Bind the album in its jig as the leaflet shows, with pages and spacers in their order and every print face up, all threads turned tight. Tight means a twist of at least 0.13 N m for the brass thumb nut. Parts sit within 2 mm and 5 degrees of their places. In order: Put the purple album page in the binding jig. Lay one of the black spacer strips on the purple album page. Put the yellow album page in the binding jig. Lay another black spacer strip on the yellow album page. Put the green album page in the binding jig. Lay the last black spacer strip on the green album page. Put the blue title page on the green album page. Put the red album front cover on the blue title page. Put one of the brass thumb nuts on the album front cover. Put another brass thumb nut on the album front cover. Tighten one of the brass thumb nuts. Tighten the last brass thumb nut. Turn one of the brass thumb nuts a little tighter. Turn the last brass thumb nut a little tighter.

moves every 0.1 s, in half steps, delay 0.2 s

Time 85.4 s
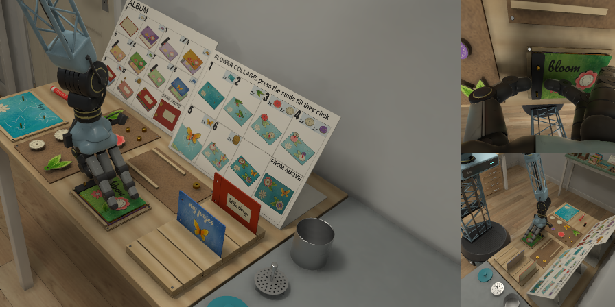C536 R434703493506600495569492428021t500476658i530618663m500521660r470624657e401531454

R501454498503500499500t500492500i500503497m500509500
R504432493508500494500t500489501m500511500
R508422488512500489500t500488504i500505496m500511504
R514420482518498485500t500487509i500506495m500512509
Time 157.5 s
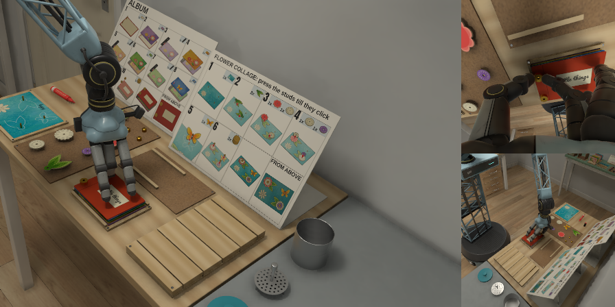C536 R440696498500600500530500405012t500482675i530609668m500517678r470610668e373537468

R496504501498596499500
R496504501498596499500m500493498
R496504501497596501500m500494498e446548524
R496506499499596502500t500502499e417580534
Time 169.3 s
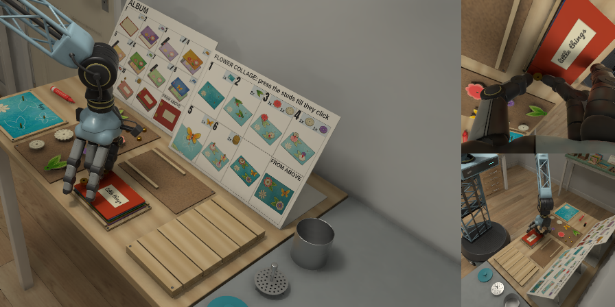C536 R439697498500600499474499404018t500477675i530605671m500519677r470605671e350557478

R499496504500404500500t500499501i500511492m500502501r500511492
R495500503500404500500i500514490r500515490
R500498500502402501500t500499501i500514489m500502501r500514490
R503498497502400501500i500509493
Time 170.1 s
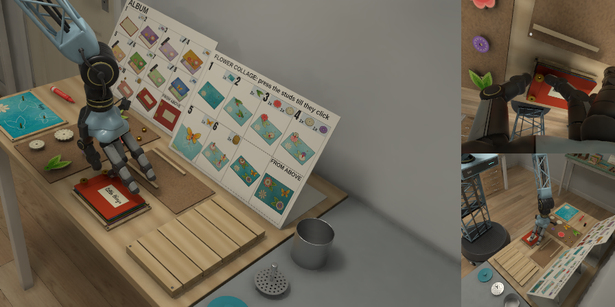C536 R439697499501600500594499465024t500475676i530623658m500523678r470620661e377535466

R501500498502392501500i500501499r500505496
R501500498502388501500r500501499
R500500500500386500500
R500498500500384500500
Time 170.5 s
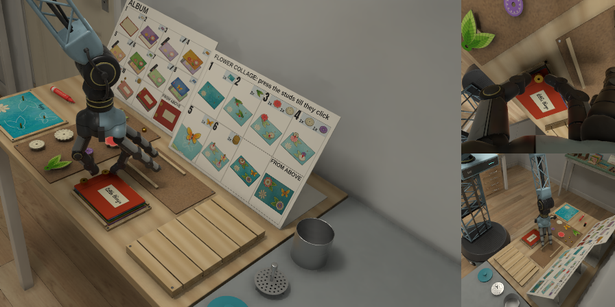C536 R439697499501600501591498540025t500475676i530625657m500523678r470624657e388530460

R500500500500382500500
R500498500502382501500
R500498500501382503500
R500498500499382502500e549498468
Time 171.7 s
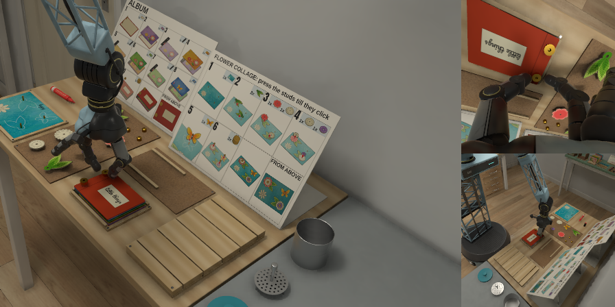C536 R438697499499600500408499540025t500475676i530625657m500523678r470624657e417529441

hold
hold
hold
Rt500503500m500496500
Rt500505500m500495500
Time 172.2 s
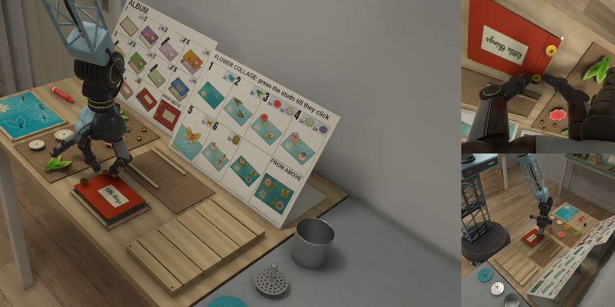C536 R438697499499600501408499540025t500475676i530625657m500523678r470624657e417529441

Rm500495500
Rt500499500m500495500
Rt500501500m500498500
Rt500506498i500498502m500492497r500498501
Rt500514495i500493506m500481491r500495504
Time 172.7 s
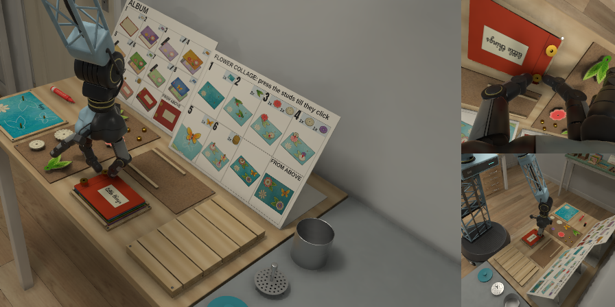C536 R439697499499600501409499540017t500477676i530625657m500517678r470624657e417529441

Rt500522491m500471485r500493506
Rt500522490i500492506m500470484r500492506
Rt500518492i500492506m500477489r500492506
R501504498500514500500t500510496i500492506m500482491r500492506
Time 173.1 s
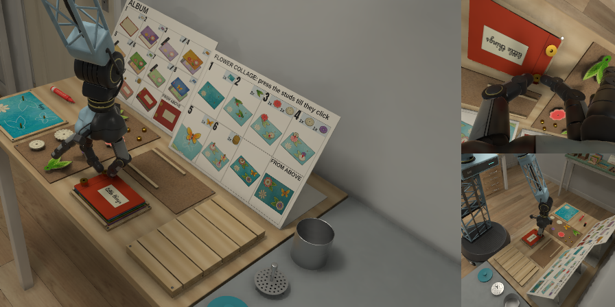C536 R439697499499600501409499540005t500481675i530619662m500510675r470619662e416529441

R503506497499542502500t500509497i500492505r500492505
R504506495499574502500t500510496i500492505m500482491r500492505
R504506495499600502500t500511496i500493504m500481490r500492505
R502506494500614500500t500511495i500492505m500479489r500492505e450498538
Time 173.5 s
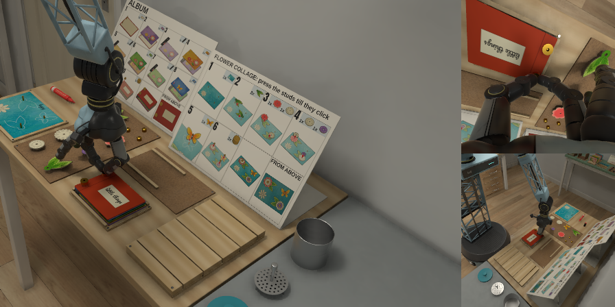C536 R439696499499600501417498556000t500487672i530609669m500508674r470609669e414528443

R499508496498618499500t500512495i500493504r500492504
R499508496498620499500i500493503m500478488
R497508495497620501500t500511495i500496502m500479489r500496502
R497508495497620501500t500510495i500496502m500480489r500497502
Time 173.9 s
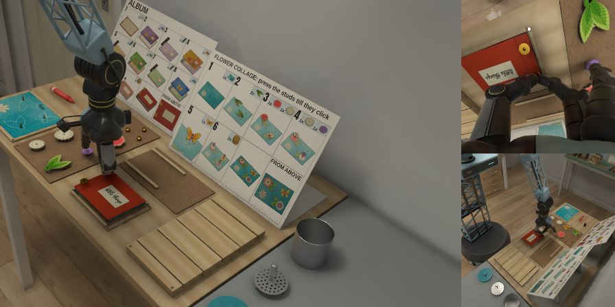C536 R439696499500600502481498598000t500488673i530601674m500508675r470600674e404528450

R496508494497620501500t500510496i500497501m500481490r500497501
R495508496498620499500t500509496i500497501r500497501
R493508496498620499500
R492508497497618501500m500482491
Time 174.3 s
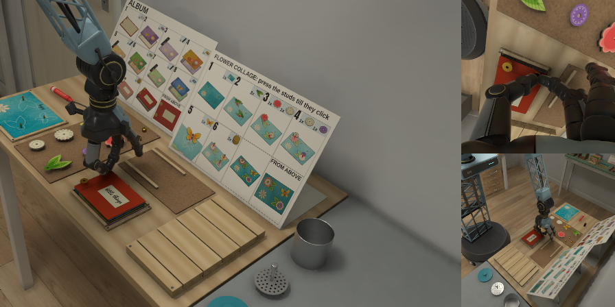C536 R440696499500600502552498585000t500488673i530596676m500509675r470596676e397528455

R492508497497616501500t500508496
R492508497497614501500m500482491
R492508499497610501500e437530538
R492510499497608501500e440532535
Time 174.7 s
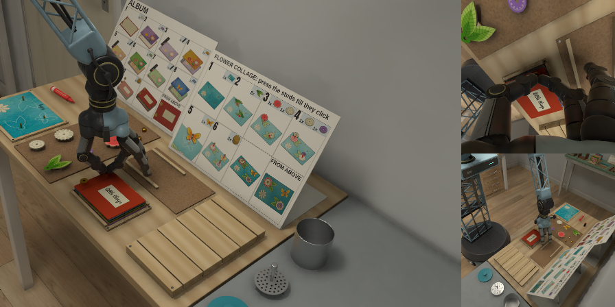C536 R440696498501600501600499509000t500488673i530595676m500509675r470595676e384532463

R492510499497606501500e443534532
R492510499497604501500e451536528
R491510501497602501500e449538527
R491510501497598501500t500509496m500481490e447540527
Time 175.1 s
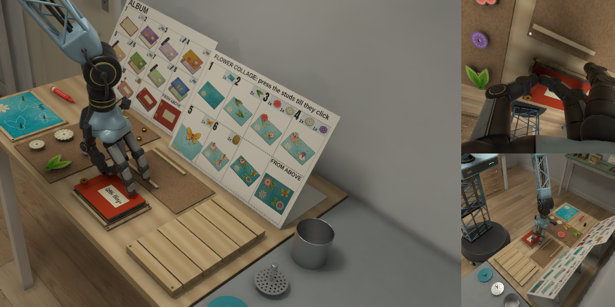C536 R440696498501600500579500439000t500489672i530595676m500509675r470595676e373537469

R493510502498596499500e452540524
R492510504498596499500e460536520
R492510504499596502500e467534517
R494510504499596502500
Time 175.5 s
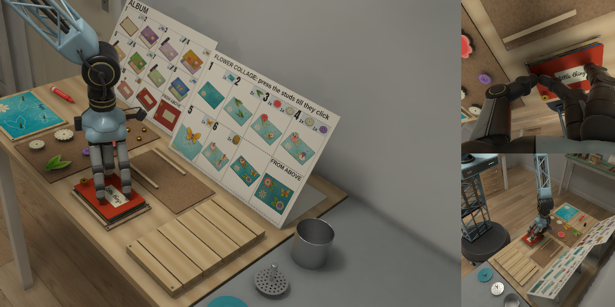C536 R440696497500600499522499403000t500489672i530595676m500509675r470595676e364543473

R494510504497596501500e463542517
R495512503497596501500e437572525
R495512503498596499500e417598529
R497512503498592499500e416608525
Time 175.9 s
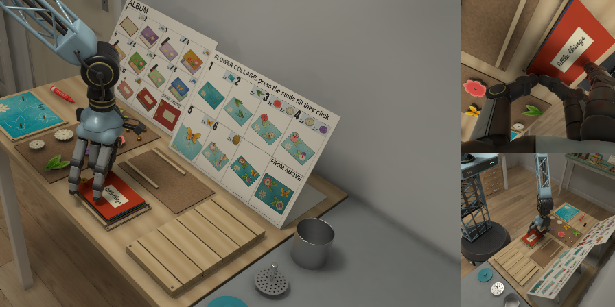C536 R439696497499600499457499410000t500489672i530595676m500509675r470595676e355551476

R499512504500562500500m500479490e442582515
R502512501500528500500
Rt500510496m500478489
hold
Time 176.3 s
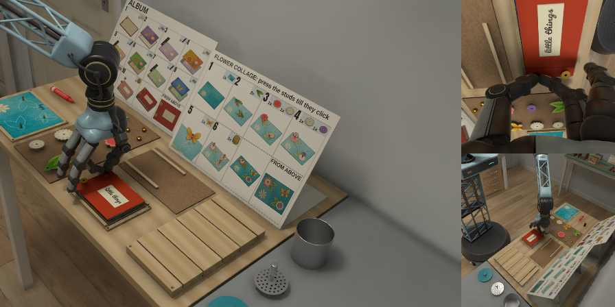C536 R439696498499600500418499442000t500488672i530595676m500510675r470595676e343565480

hold
Rt500508496i500502499m500481490r500502499
R501510498t500500499i500513494m500492496r500513493
Rt500491502i500520488m500507501r500523487
Rt500487504i500522487m500513503r500527482
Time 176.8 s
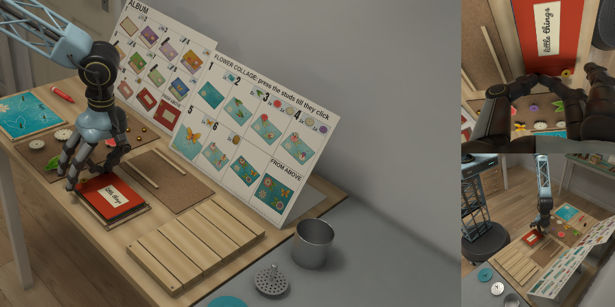C536 R439696498499600500418499443000t500488672i530598675m500510675r470597675e343565480

Rt500485505i500516489m500516504r500518487
R503508499t500483506i500512491m500511503r500510492
Rt500481506i500507494m500504501
Rt500485504
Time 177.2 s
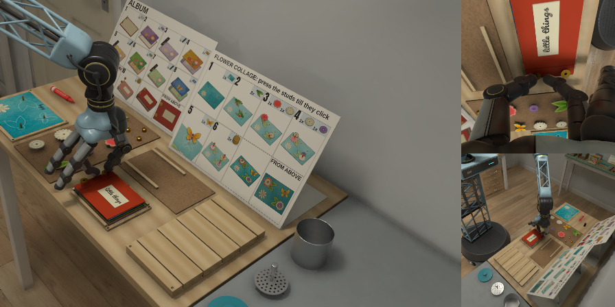C536 R439696498499600500418499443020t500480674i530621660m500523678r470623658e343566480

R500496500499496502500t500497501
R500490500500484500500t500504499i500501499m500499500
R500482500500466500500t500506498
R500476500502444501500e499478497
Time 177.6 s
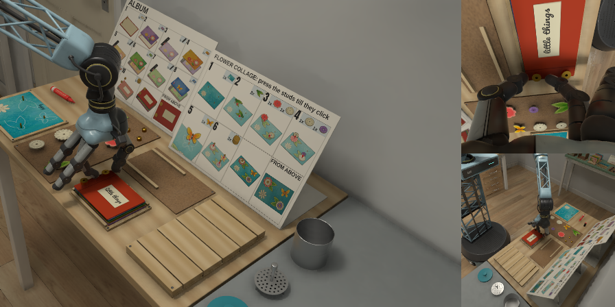C536 R439696498499600499420498440031t500469677i530624657m500524678r470625657e344566480

R501478498502426501500t500503499e499480497
R501486498500416500500e499482497
R500492500500414500500e503482497
R500494500502412501500e508480496
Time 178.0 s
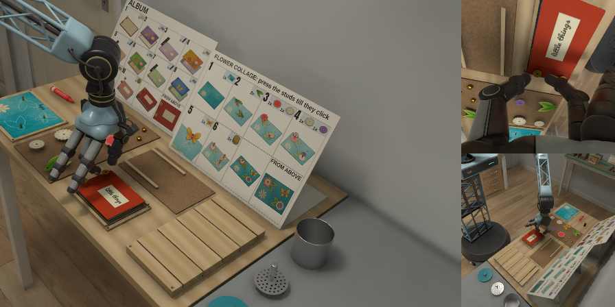C536 R439693498499600499456499410026t500474676i530623658m500523678r470625657e344561479

R501496496502412501500
R501498496503412499500e509480497
R498500499501412498500
R494500498501412498500
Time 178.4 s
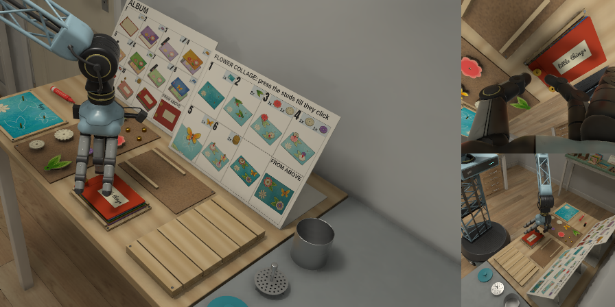C536 R439692498500600499517499401025t500474676i530623658m500523678r470625657e346557478

R495500496500412500500e510480495
R496500494502412501500
R496500494502412501500e510480495
R494498494502414501500
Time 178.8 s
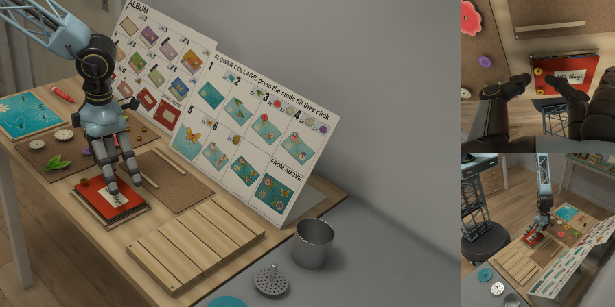C536 R438692497501600499572499430025t500474676i530623658m500523678r470625657e348553477

R492500493500414500500
R492500493500416500500e535452484
R492500491500414500500e571424469
R492498491502412501500e590410458
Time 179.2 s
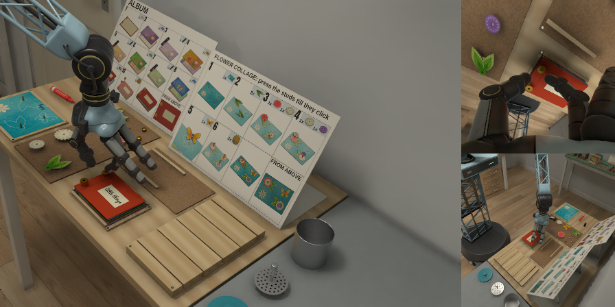C536 R437692496501600500599499484025t500474676i530623658m500523678r470625657e352546475

R492496491502408501500e576430462
R488498492502406501500e552454471
R485498493500406500500
R489500490500404500500
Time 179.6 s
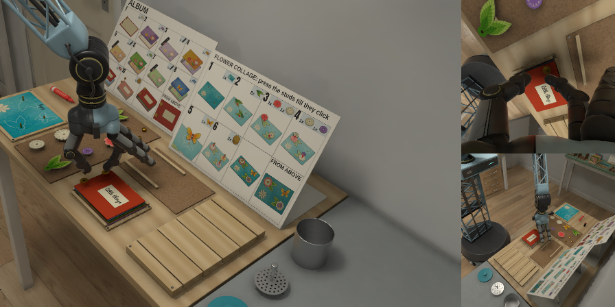C536 R435692494501600501588499547025t500474676i530623658m500523678r470625657e367532468

R491498489502402501500
R489500488502400501500
R489498490502398501500e545472473
R487500487500394500500
